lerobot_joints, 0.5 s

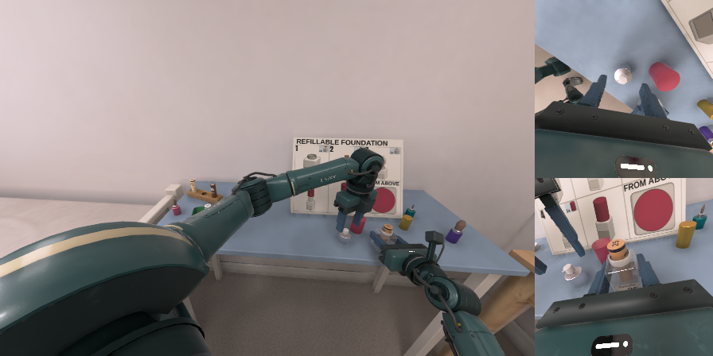R joints 36 -1 -34 73 -136 29 -25, 634 96 798, 68 71 -21, 72 -69 0, 44. L joints 76 26 -63 70 -110 104 107, 573 181 829, 1 1 -100, 93 -37 1, 58. Torso joints 254. Base. Head 44 28. Camera 94 64 1211, 63 62 -46, 70 -71 0
{"right_j1.pos": 35.7, "right_j2.pos": -1.2, "right_j3.pos": -34.1, "right_j4.pos": 73.5, "right_j5.pos": -135.6, "right_j6.pos": 28.8, "right_j7.pos": -25.3, "right_grip.pos": 40, "left_j1.pos": 76.0, "left_j2.pos": 25.8, "left_j3.pos": -63.1, "left_j4.pos": 69.8, "left_j5.pos": -110.1, "left_j6.pos": 104.2, "left_j7.pos": 106.7, "left_grip.pos": 53, "t1.pos": 254.2, "forward.pos": 0.0, "left.pos": 0.0, "turn_left.pos": 0.0, "pan.pos": 44.5, "tilt.pos": 27.5}

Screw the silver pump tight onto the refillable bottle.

{"right_j1.pos": 35.8, "right_j2.pos": -1.2, "right_j3.pos": -34.1, "right_j4.pos": 73.4, "right_j5.pos": -135.4, "right_j6.pos": 28.8, "right_j7.pos": -25.4, "right_grip.pos": 19, "left_j1.pos": 75.3, "left_j2.pos": 25.9, "left_j3.pos": -63.2, "left_j4.pos": 70.0, "left_j5.pos": -110.4, "left_j6.pos": 103.5, "left_j7.pos": 106.7, "left_grip.pos": 53, "t1.pos": 254.1, "forward.pos": 0.0, "left.pos": 0.2, "turn_left.pos": 0.0, "pan.pos": 44.5, "tilt.pos": 27.5}
